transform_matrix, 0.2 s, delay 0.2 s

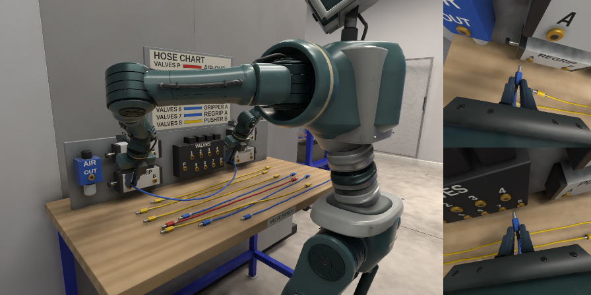R 548 -90 99, 50 0 -86, 0 -100 0, 13. L 545 361 93, 49 0 -87, 0 -100 0, 13. Base. Camera -284 721 397, 72 -66 -21, -68 -73 1
right matrix: 0.865 0.004 0.502 0.548 0.006 -1.000 -0.001 -0.090 0.502 0.004 -0.865 0.099; gripper: 0.013
left matrix: 0.871 0.001 0.491 0.545 0.003 -1.000 -0.003 0.361 0.491 0.004 -0.871 0.093; gripper: 0.013
base: 0.000 0.000 0.000

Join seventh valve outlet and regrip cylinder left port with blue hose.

right matrix: 0.864 0.005 0.503 0.564 0.006 -1.000 0.000 -0.062 0.503 0.003 -0.864 0.070; gripper: 0.000
left matrix: 0.872 -0.006 0.489 0.567 -0.004 -1.000 -0.006 0.337 0.489 0.004 -0.872 0.064; gripper: 0.000
